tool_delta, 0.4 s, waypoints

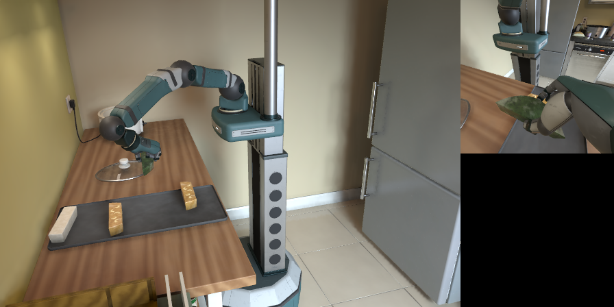R -313 514 1222, -24 80 55, 96 11 25, 24, tips 14 19 124, 15 72 125, 6 45 63. Base. Camera 711, -1 38 92, 100 4 0

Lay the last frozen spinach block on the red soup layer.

R562491505499506528485t501520496i502481495m500500500 B500500500
